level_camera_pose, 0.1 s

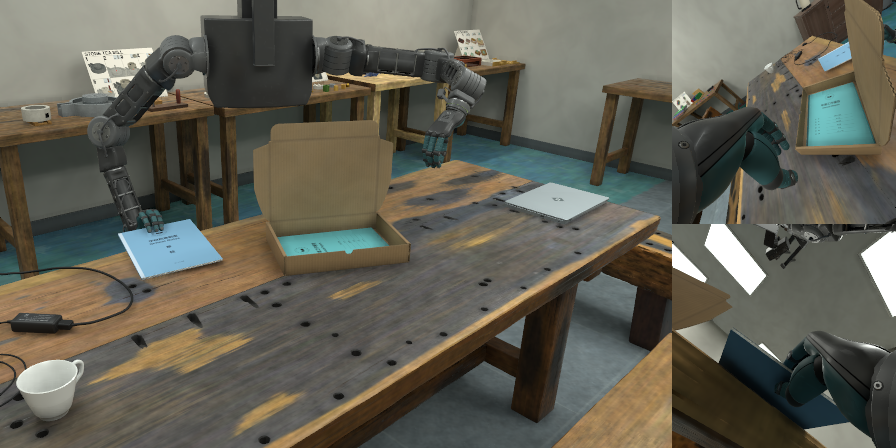R -493 698 1634, 48 0 -87, 1 -100 0, 0, tips 17 39 122, 22 53 124, 6 53 124, -12 52 122. L 283 459 1609, -1 100 1, 67 0 74, 34, tips 15 -22 125, 21 -71 126, 4 -71 125, -13 -72 121. Base. Camera 711, 1 38 93, 100 -3 0
R377674659548500413501400500000t500500500i500500500m500500500r500500500 L571615652499600501567500574034t500500500i500500500m500500500r500500500 B500500500

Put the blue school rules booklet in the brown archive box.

R377665658549500413500400500000t504534480i498482490m499489494r501493497 L571615652499600501567500574033t500499500
